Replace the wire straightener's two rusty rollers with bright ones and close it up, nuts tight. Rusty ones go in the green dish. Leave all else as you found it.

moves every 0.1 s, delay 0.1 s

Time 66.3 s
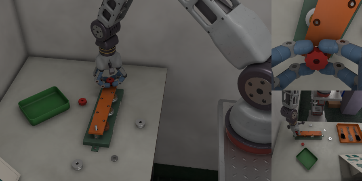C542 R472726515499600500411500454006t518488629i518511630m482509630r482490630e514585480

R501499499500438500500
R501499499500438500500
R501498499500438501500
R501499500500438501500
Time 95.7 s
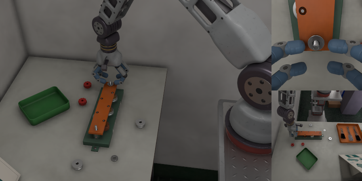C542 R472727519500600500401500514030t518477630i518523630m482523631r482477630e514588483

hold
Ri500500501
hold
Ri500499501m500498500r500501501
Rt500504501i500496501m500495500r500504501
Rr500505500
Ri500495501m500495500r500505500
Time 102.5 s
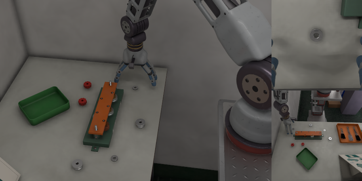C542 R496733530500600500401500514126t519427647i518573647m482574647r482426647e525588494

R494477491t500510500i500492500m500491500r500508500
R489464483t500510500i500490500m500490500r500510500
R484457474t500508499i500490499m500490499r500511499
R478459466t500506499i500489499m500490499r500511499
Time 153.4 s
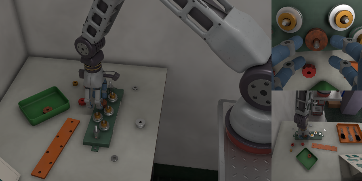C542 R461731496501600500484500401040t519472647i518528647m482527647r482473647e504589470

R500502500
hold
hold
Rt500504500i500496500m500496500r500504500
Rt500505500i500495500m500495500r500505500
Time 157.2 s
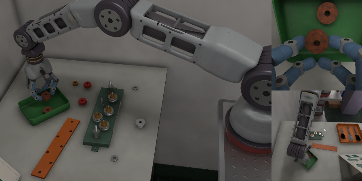C542 R410728505500600500421500439030t519477646i518523646m482509642r482491642e487624469

R500518501
R500517500
R500514500
R500510500
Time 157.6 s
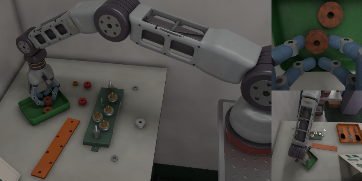C542 R411735505500600500421500439030t519477646i518523646m482509642r482491642e486628469

hold
R500501500
hold
hold
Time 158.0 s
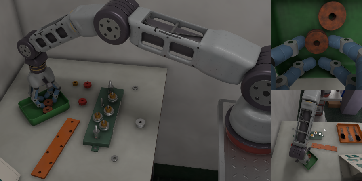C542 R411737505500600500421500439030t519477646i518523646m482509642r482491642e486630469

Rt500507498i500489497
Rt500503499i500496499
R500499500t500499500i500501500
R500498500m500501500r500499500
R500493500t500499500i500501500m500502500r500498500
R500487500t500499500i500501500
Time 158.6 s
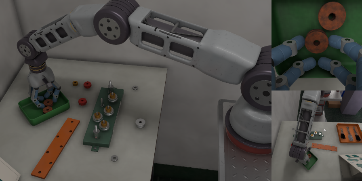C542 R411736505500600500421500439034t519476647i518525647m482510642r482490642e486630469

R500481500t500497500i500503500m500504501r500496501
R502479499t500496500i500504500m500509502r500491502
R511474497499501500500t500498500i500502500m500513503r500487503
R523469493500502500500m500512503r500488503
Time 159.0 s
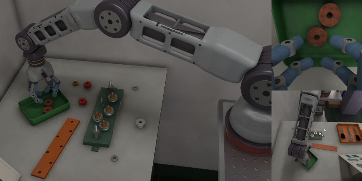C542 R412727505500600500421500439040t519472647i518528647m482518644r482482644e488621469

R539471489500503500500m500509502r500491502
R551477485500504500500
R558483484500505499500r500497501
R560487482500505499500
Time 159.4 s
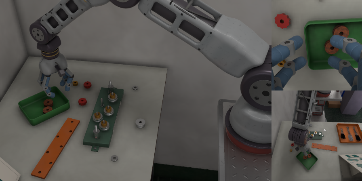C542 R431717499499600500417500444040t519472647i518528647m482526646r482474646e497595466

R561493482499506499500m500501500
R561496482499506499500
R561501481500506499500
R561504481500505499500
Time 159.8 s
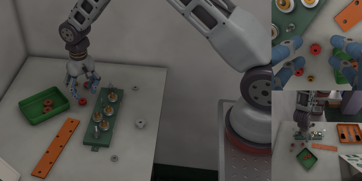C542 R456715492499600500413499450040t519472647i518528647m482527646r482473647e508579464

R560508482500505499500
R559513483500506499500
R556518483500505499500
R552522485500505499500
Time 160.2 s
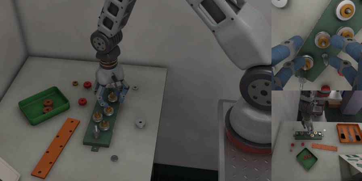C542 R481720485500600500410500457040t519472647i518528647m482527646r482473647e515572464

R543525487500504499500
R534525490500503500500
R523521493
R515516496500501500500
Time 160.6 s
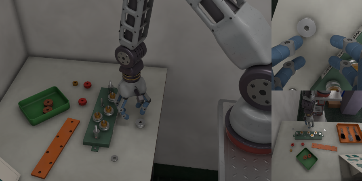C542 R495730480500600500408500461040t519472647i518528647m482527646r482473647e514576468

R507509498
R503504499
hold
hold
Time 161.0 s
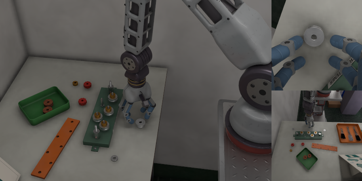C542 R497733480500600500408500462040t519472647i518528647m482527646r482473647e513577469

R502502500500500499500
R504506500
R503510500
R502511501
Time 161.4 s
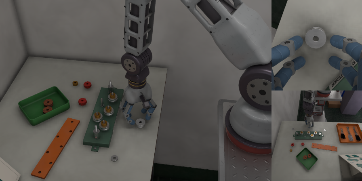C542 R498734480500600500408500462040t519472647i518528647m482527646r482473647e513578470

R500510501
R500508500
hold
R500502500
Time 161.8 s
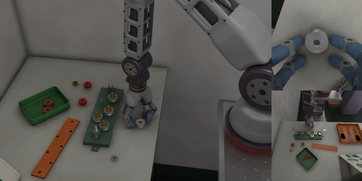C542 R498738480500600500408500462040t519472647i518528647m482527646r482473647e510582472

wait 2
Rt500502500i500498500m500499500r500502500
Rt500505500i500495500m500496500r500505500
Ri500495500r500505500
Rt500505500i500495500m500496500r500505500
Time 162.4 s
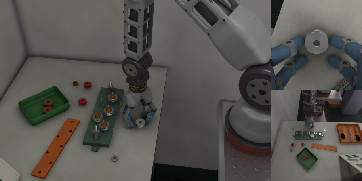C542 R498738480500600500408500462033t519476647i518525647m482524646r482476647e510582472

Rt499500500i500499500m500496501r500505500
Rm500496501
Rt500504499i500495498m500497499r500504499
Rt500508498i500489497m500493497r500507497
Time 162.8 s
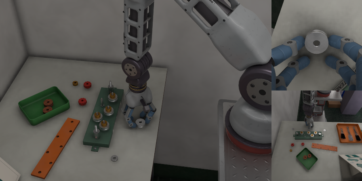C542 R498738480500600500408500462033t518476647i518525647m482521647r482481647e510582472

Rt500512496i500485495m500489495r500511495
Rm500491497
R500499500t500511497i500484496m500494498r500507498
R500494500r500503500
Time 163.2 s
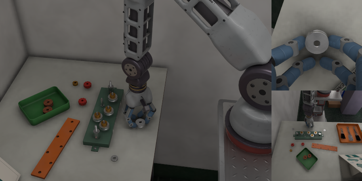C542 R498738480500600500408500462029t518478646i518523646m482511643r482491642e510582472

R499488500500499500500i500484495
R492478503499492500500
R481470508499482500500
R466467515500470500500
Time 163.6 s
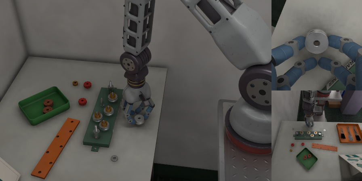C542 R495730481500600499413500451029t518478647i518523647m482510642r482493643e514576469

R453470521500461500500
R446476524500456500500
R445483524499457500500
R451492521499464501500
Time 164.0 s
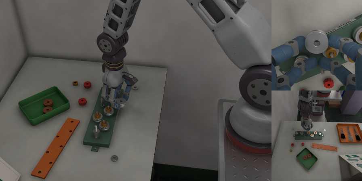C542 R474720490501600500455500411029t518478647i518523647m482510642r482493643e514575466

R460499518500473501500
R472504512500482501500
R481507508500489500500
R491505504500495500500i499485495
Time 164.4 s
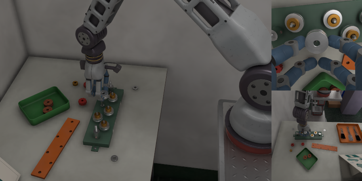C542 R461721496501600500482500402029t518478647i518523647m482510642r482493643e508581468

hold
R500500500501500501500i499485495
R500500500i499485495
R500500500500500500500i499485495
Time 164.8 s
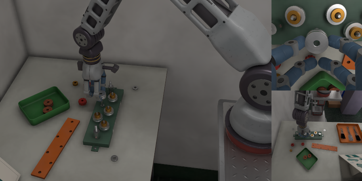C542 R460721496500600500484501401029t518478647i518523647m482510642r482493643e508582468

Ri498485495
Ri498485495
Ri498485495
R501500500i498485495
R501502500i498485495
R501504500i498485495
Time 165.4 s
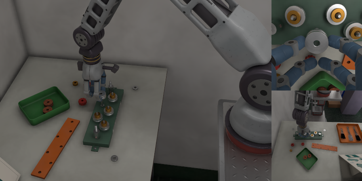C542 R461721497500600500484500401029t518478647i518523647m482510642r482493643e508582468

R500505500i498485495
R500505500i498485495
R500505500i498485495
R500505500i498485495
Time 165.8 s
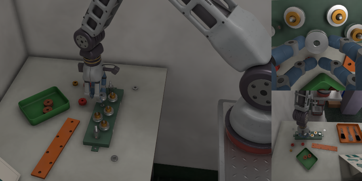C542 R461724496501600500484500401029t518478647i518523647m482510642r482493643e507584469

R500505500i498485495
R500505500i498485495
R500505500i498485495
R500505500i498485495
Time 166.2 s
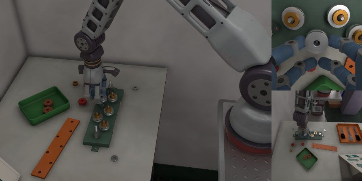C542 R461726496500600500484500401029t518478647i518523647m482510642r482493643e506585469

R500505500i497485495
R500505500i497485495
R500505500i497485495
R500505500i497485495
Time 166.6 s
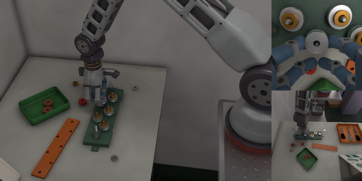C542 R461728496501600500484500401029t518478647i518523647m482510642r482493643e505587470

R500505500i497485495
R500506500i497485495
R500505500i497485495
R500504500i497485495
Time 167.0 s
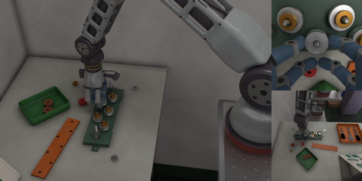C542 R461731496500600500484500401029t518478647i518523647m482510642r482493643e504588470

R500503500i497485495
R500503500i497485495
R500502500i497485495
R500501500i497485495
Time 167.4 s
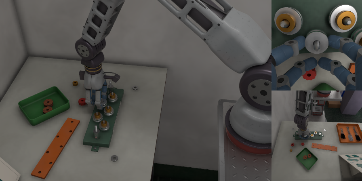C542 R461732496500600500484500401029t518478647i518523647m482510642r482493643e504589471

Ri497485495
Ri497485495
Ri496485495
Rt500508497i497489497
Rt500503499i499496499
Rt500499500i500501500
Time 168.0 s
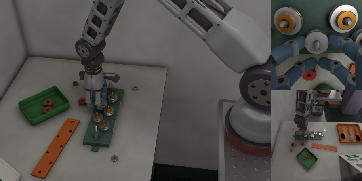C542 R461732496500600500484500401030t518478647i518523647m482510642r482493643e504589471

R500499500m500501500r500499500
R500498500t500499500m500502500r500498500
R500492500t500499500i500501500
R500484500t500497500i500503500m500504501r500496501
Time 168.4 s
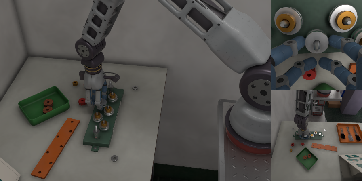C542 R461732496500600500484500401033t518476647i518525647m482511642r482492643e504589470

R500478500t500496500i500505500m500504501r500496501
R499477501t500498500i500502500m500509502r500491502
R493480508m500510503r500488503
R486486518t500501500i500497500m500509503r500488503
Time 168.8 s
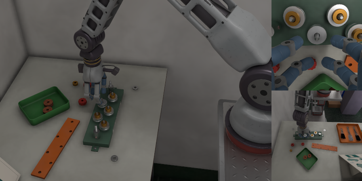C542 R460723497500600500484500401040t518473647i518529647m482517644r482486644e507584469

R476495530m500507502r500491502
R469503539
R466511543
R465514543500500501500
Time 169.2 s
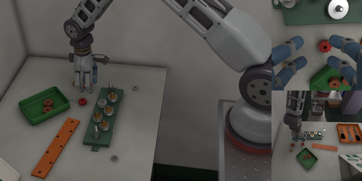C542 R448722512501600500484500401037t518473647i518526647m482525646r482475646e504593475

R467516542r500499500
R470517539
R474516532
R479514526
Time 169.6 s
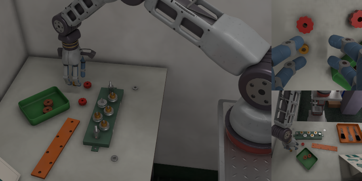C542 R436729528501600500484500401036t518473647i518526647m482525646r482474646e499613483

R485511519
R490508512
R495504506
R499502502500499500500
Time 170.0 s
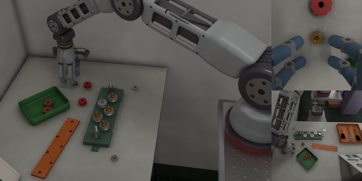C542 R431732534500600500484500401036t518473647i518526647m482525646r482474646e497622485

R500500500
hold
Rt500503499i500497499m500499500r500501500
R499503499i500496499m500498500r500502500
R498506498t500506498i500491497m500493498r500508498
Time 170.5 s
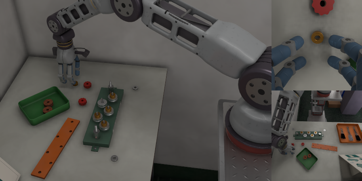C542 R431732534500600500484500401034t518475647i518525647m482525646r482475646e497623485

R498511499500500501500t500502500i500499500m500498500r500502500
R499513500t500503499i500497499m500496499r500504499
R500512500t500499501i500503501m500502501r500498501
R500509500
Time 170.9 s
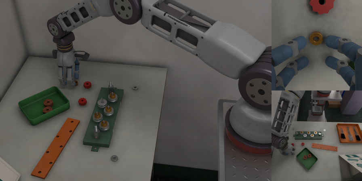C542 R430737533500600500484500401026t518479646i518520646m482521646r482479646e496626486

hold
R500502500
hold
Rt500499500
Rt500501500i500499500m500499500r500501500
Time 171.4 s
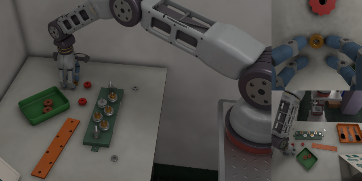C542 R430738533500600500484500401029t518478646i518522646m482523646r482478646e496627486

Rt500504500i500496500m500496500r500504500
Rt500508500i500492500m500492500r500508500
Rt500504500i500496500m500496500r500504500
Rt500504500i500496500m500496500r500504500
Rt500501500i500499500m500499500r500501500
